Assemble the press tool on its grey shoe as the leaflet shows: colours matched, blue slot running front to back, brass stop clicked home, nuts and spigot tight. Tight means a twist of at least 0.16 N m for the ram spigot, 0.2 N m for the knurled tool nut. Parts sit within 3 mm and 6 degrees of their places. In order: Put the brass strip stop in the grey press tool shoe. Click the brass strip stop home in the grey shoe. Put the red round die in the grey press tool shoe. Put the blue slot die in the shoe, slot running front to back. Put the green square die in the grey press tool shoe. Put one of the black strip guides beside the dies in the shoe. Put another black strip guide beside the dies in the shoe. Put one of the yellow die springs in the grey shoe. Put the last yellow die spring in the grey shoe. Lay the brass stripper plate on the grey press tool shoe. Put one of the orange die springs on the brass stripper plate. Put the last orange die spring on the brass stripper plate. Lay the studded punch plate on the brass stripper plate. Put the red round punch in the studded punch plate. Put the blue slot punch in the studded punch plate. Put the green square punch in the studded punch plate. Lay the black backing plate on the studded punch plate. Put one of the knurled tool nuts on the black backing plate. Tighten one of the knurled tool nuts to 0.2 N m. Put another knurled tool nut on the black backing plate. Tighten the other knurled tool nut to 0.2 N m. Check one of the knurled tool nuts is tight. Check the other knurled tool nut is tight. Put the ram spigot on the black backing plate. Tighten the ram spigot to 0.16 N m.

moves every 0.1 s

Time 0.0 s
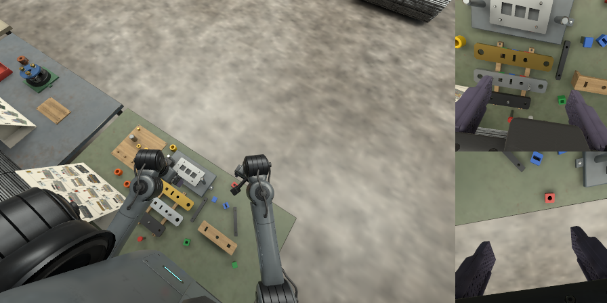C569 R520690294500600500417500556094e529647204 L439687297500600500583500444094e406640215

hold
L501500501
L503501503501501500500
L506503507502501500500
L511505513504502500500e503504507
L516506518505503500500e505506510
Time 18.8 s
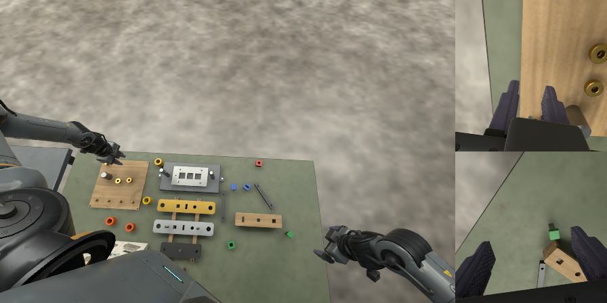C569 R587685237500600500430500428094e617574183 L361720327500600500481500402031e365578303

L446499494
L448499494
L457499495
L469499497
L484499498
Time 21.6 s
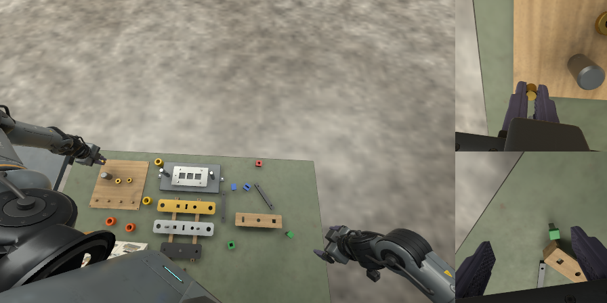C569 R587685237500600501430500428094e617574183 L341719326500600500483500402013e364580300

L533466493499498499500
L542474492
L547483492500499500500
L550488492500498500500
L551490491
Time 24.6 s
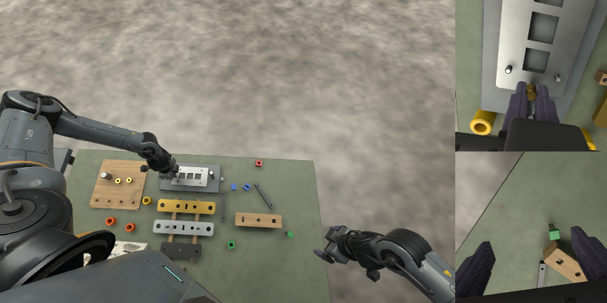C569 R587685237500600500430500428094e617574183 L433720309500600500494500400013e381593313

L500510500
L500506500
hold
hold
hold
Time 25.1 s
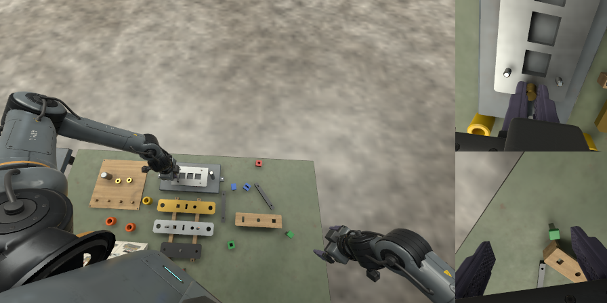C569 R587685237500600500430500428094e617574183 L433722309500600500494500400013e383595313

L500500500500500500510
L500500500500500500508
hold
hold
hold
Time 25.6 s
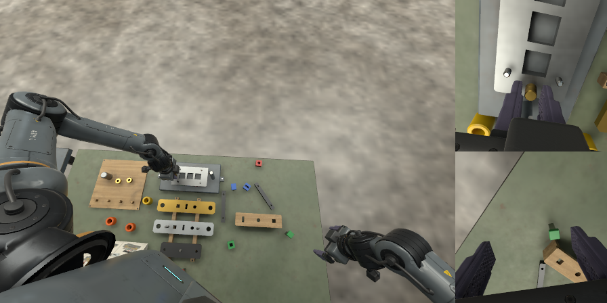C569 R587685237500600500430500428094e617574183 L433722309500600500494500400021e383595313

hold
L500497500
L500491500
L500490500500500500479
hold
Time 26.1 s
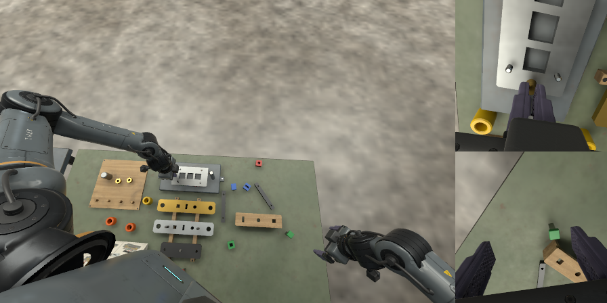C569 R587685237500600500430500428094e617574183 L433719309500600500494500400007e381593313

hold
hold
L500501500
L500504500
L500506500
L500506500
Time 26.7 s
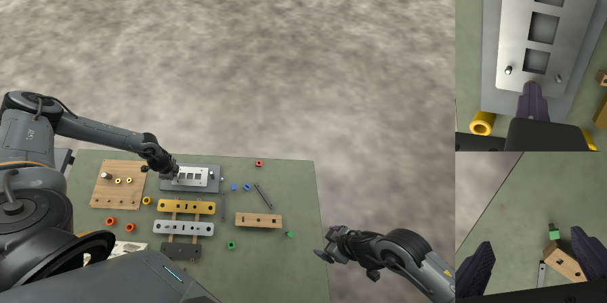C569 R587685237500600500430500428094e617574183 L433720309500600500494500400000e382594313

L500508500
L500510500
L500511500
hold
L500507499
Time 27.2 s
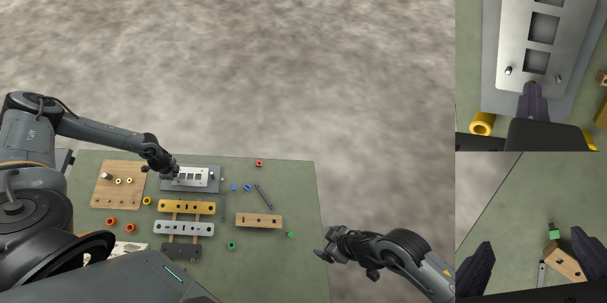C569 R586685237500600501430500428094e617574183 L433721309501600500494500400000e382594313

L500501499
L500498500500500500521
L500497500
hold
hold
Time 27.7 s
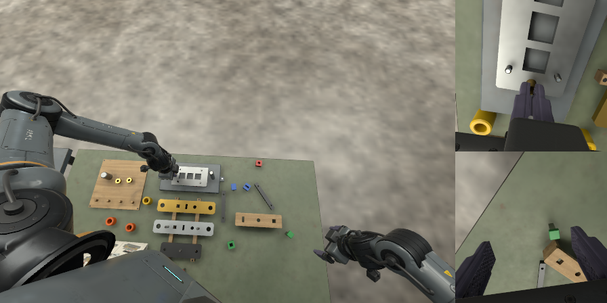C569 R587685237500600500430500428094e617574183 L433720309500600500494500400012e381593313

hold
hold
L500503500
L500508500
L500509500500500500479
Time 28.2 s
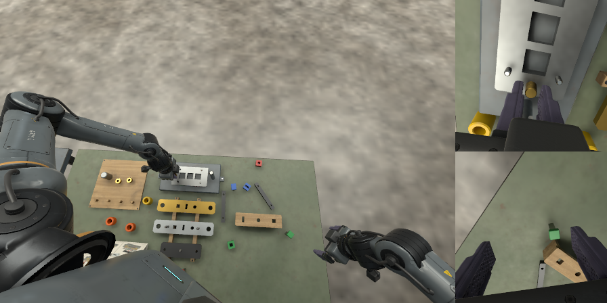C569 R587685237500600500430500428094e617574183 L433721309501600500494500400021e382594313

L500505500
hold
hold
hold
hold
L500499500
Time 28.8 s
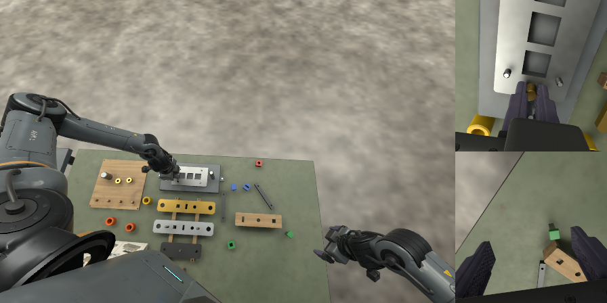C569 R587685237500600500430500428094e617574183 L433722309500600500494500400013e382595313

L500498500
hold
hold
L500499500
L500500500500500500510
L500500500500500500507
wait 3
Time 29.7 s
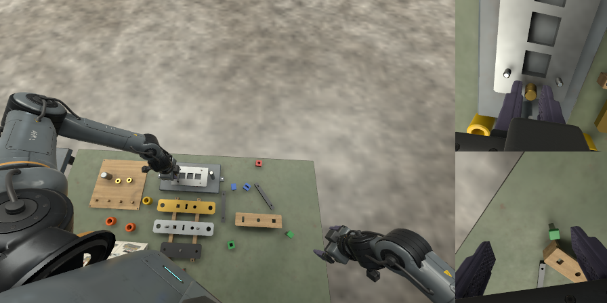C569 R587685237500600500430500428094e617574183 L433722309500600500494500400022e382595313

hold
L500498500
L503487500
L510476501500501500526e499488504
L527475503
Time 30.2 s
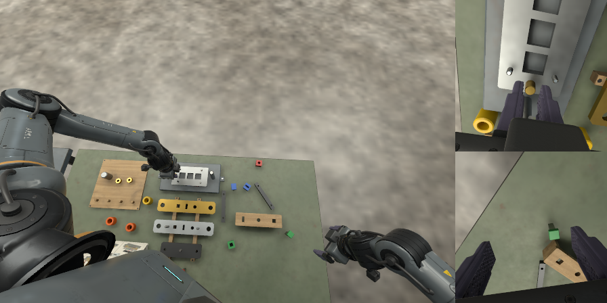C569 R586685237500600500430500428094e617574183 L436715309500600500494500400020e382592314

L544480504500501500500
L551480503
L550476503500502501500
L548475504500502501500
L549476504500502500500
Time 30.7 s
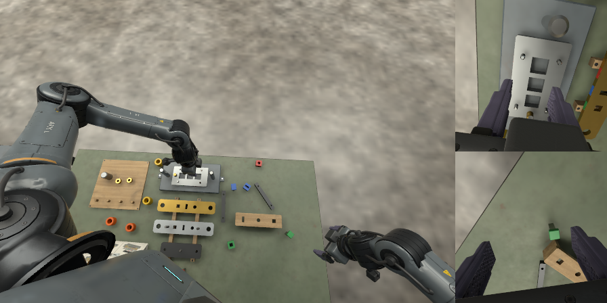C569 R587685237500600500430500428094e617574183 L463703311500600500491500400046e397596322

L551482503e544504515
L552490504500501500500e550505513
L554497504500502500500
L554503503
L552512503500501500500
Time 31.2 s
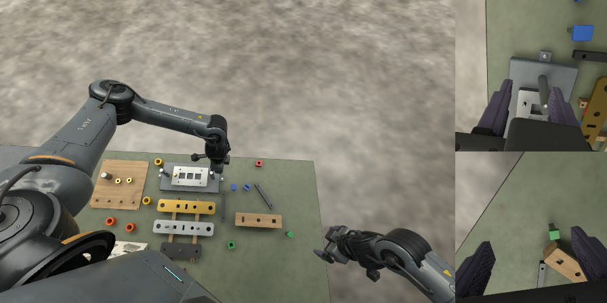C569 R587685237500600500430500428094e617574183 L492700313500600500488500401046e423600327

L550519504500502500500
L549522503
L550520503500501500500
L551515504500502500500
L551510505
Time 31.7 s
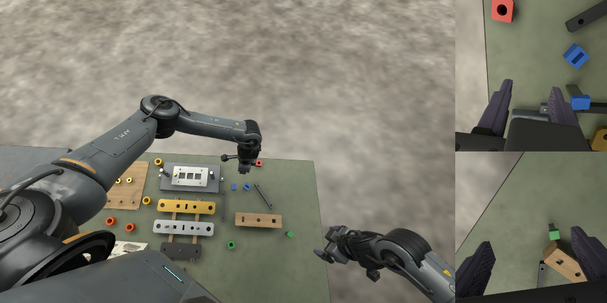C569 R587685237500600500430500428094e617574183 L520710315500600499485499401046e452607320

L543505504
L532501502501501500500
L516500502
L505500501
hold
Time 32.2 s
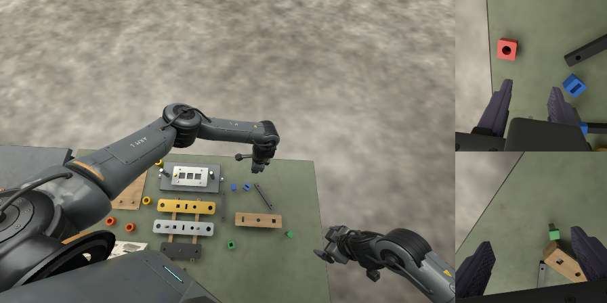C569 R587685237500600500430500428094e617574183 L531711316500600500484500401046e467607314

hold
B501499500
B510497501
B523495503
B533493504
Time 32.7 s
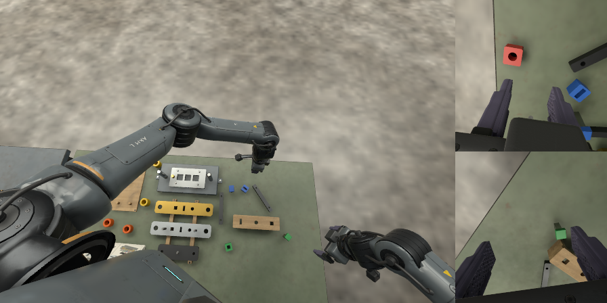C569 R586685237500600500430500428094e615574181 L531711315500600500484500401046e465607313

B532493504
B521495502
hold
hold
hold
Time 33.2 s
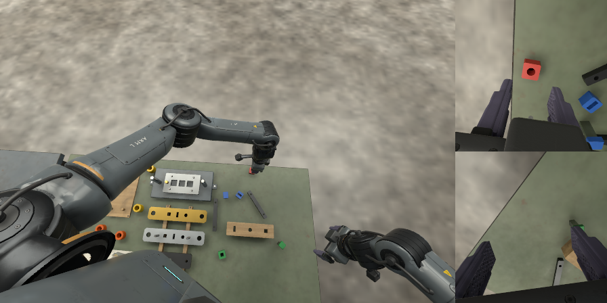C569 R586685237500600500430500428094e617574183 L531711315500600500484500401046e467607314

hold
hold
hold
hold
L499513500
L499527500
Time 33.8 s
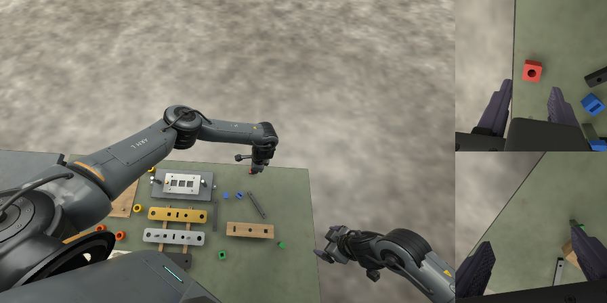C569 R587685237500600501430500428094e617574183 L531715316500600500484500401046e467608313

L498536499
L498536500500500499500
L499530501
L500521501
L501511500
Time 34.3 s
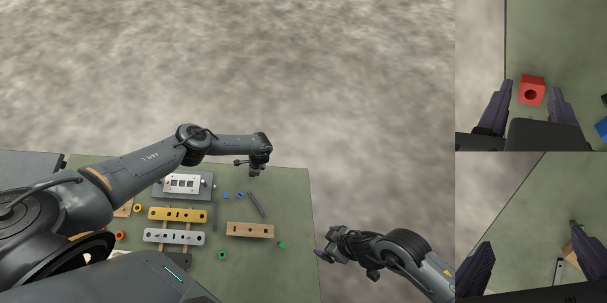C569 R587685237500600500430500428094e617574183 L530730316500600500484500401046e472616303

hold
hold
L500500501500500500460
L500500500500500500460
L500499500500500500460
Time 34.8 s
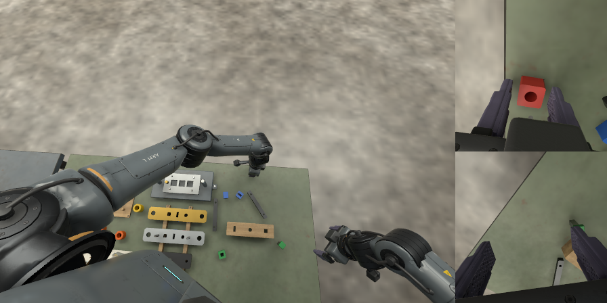C569 R587685237500600500430500428094e617574183 L530731316500600500484500401046e473616303

hold
hold
L500500500500500500468
hold
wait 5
L493491499
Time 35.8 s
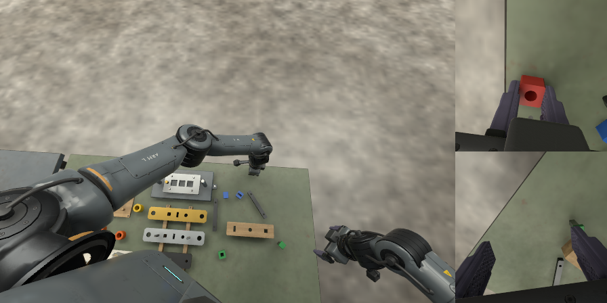C569 R587685237500600500430500428094e617574183 L530730316500600500484500401029e473616303

L484483499500499500500
L467486501
L454495502500499500500e452496526
L448499504499498500500e450496522
L448499508e451494518
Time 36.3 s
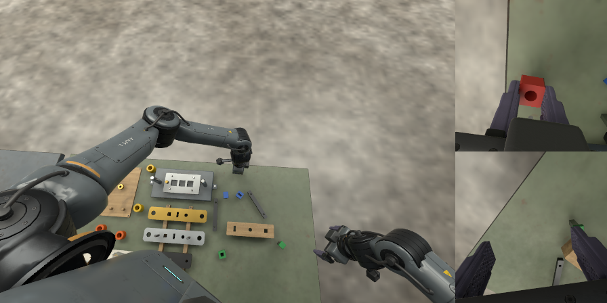C569 R587685237500600500430500428094e617574183 L511726316500600500486500401029e450614316

L448497510500499500500e451493515
L449495510500499500500e452490513
L449492508500498500500e453488510
L449490505
L449489499500499500500
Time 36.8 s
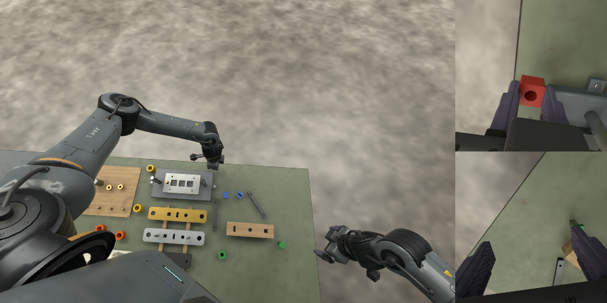C569 R587685237500600501430500428094e617574183 L480722321501600501489501401029e423608323

L450487491499498501500
L455484482
L459485475500499500500
L464491466500499500500e466489493
L469497461500498500500e474494492
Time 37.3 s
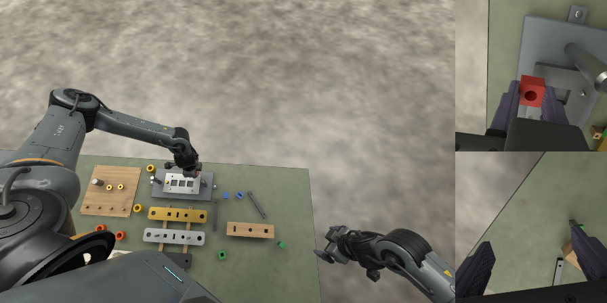C569 R586685237500600500430500428094e617574183 L457715308500600500492500400029e400600321

L478504464
L485508471
L493506485
L498502496
L500500500499499500500
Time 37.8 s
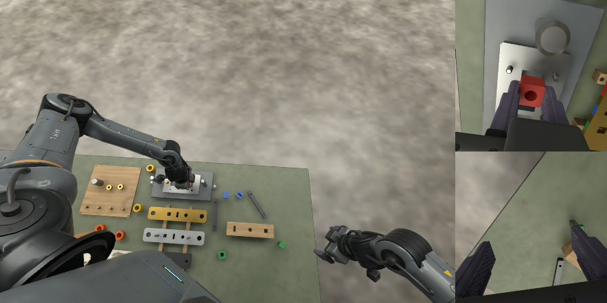C569 R587684237500600500430500428094e617574183 L452717298500600500493500400029e394601318

hold
L500500500500500500500
hold
L500506501
L500511501
L500510500
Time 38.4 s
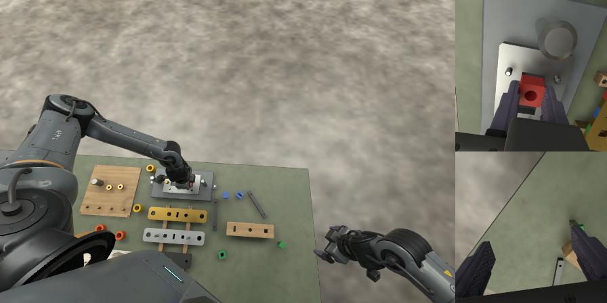C569 R587684237500600500430500428094e617574183 L452720298500600500493500400029e395602317

L500506500
L500503500
hold
hold
hold
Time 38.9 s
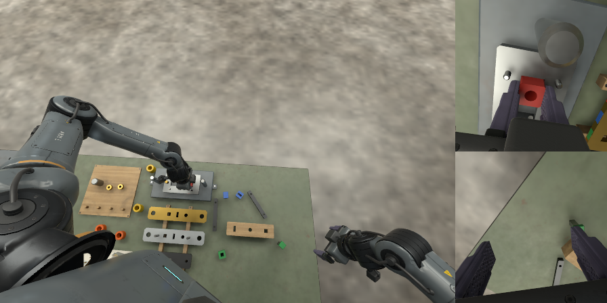C569 R587684237500600500430500428094e617574183 L452722298500600500493500400029e396603317

L500504500
L500509500500500500510
L500507500500500500506
hold
hold
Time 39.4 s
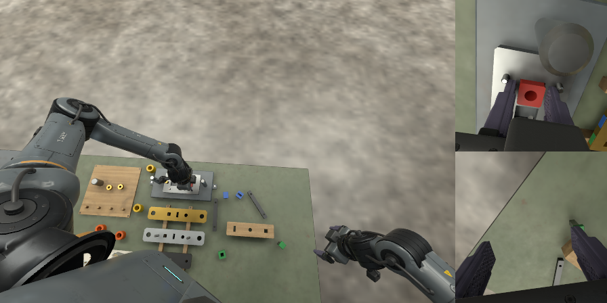C569 R587684237500600500430500428094e617574183 L452724298500600500493500400037e396605317

L500498500
L500487500501498500497
L500474500500495500511
L501462500500490500500e489481504
L506456499500486500500e493481505
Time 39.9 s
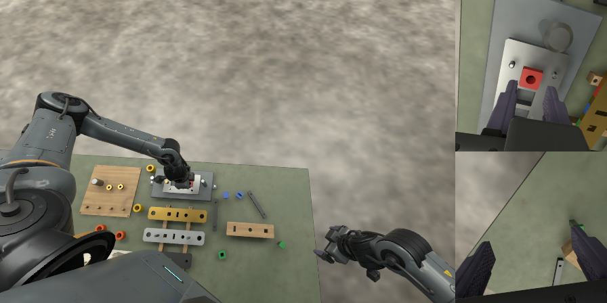C569 R587685237500600500430500428094e617574183 L452711298500600500504500400035e393600317

L519460496500484500500e507491508
L533469494500483500500
L543480491500484500500
L548489490500484501500
L549496490500484501500
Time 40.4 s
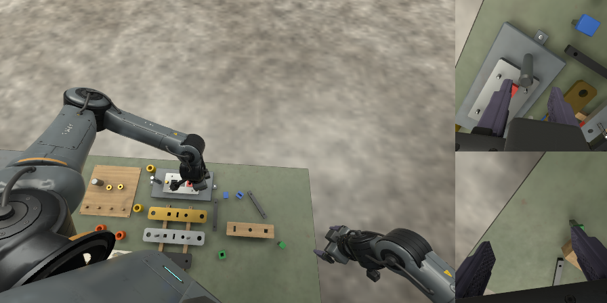C569 R587685237500600500430500428094e617574183 L472699294500600501534501406046e407602323

L549502490500484500500
L547510490499483500500e549517498
L545517490499483500500e547517494
L542523491500484500500
L540528491500484500500
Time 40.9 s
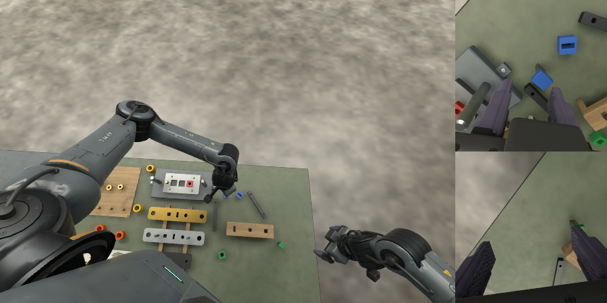C569 R587685237500600500430500428094e617574183 L497707288500600500562500421046e433612320

L540528491500484500500
L539525492501485500500
L531522494501487499500
L519519496500490499500
L507511499500494500500
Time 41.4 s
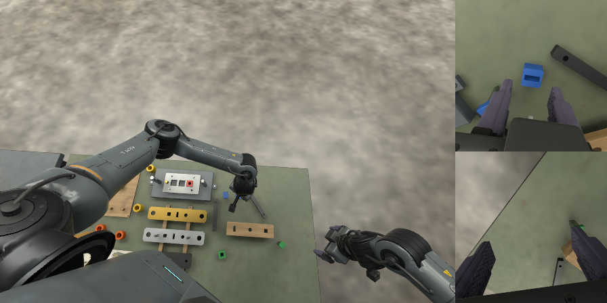C569 R587685237500600500430500428094e617574183 L513720285499600500579500439046e449621311

L502503500
hold
hold
L499512501500501499500
L499524501e501505495
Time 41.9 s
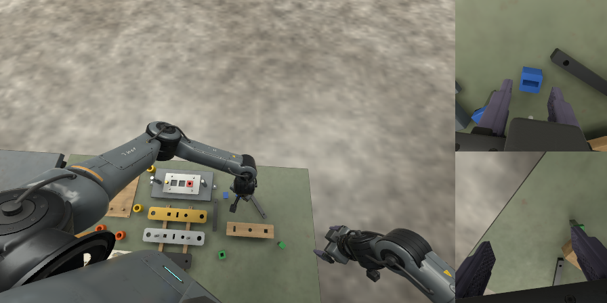C569 R587685237500600500430500428094e617574183 L513722285500600500579500439046e450622309

L499526499e503506493
L500520499e503506493
L500511500e501503496
L500503501
hold
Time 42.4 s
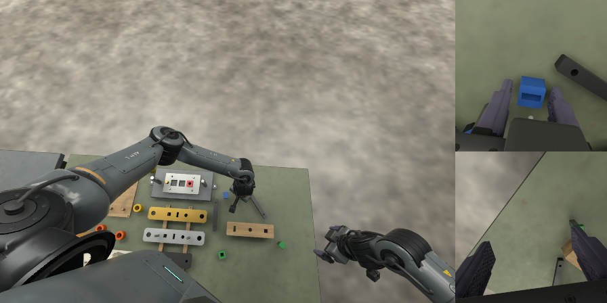C569 R587685237500600500430500428094e617574183 L513731285500600500579500439046e451625307

L500500500500500500460
L500500500500500500460
L500500500500500500460
hold
hold
L500500500500500500463
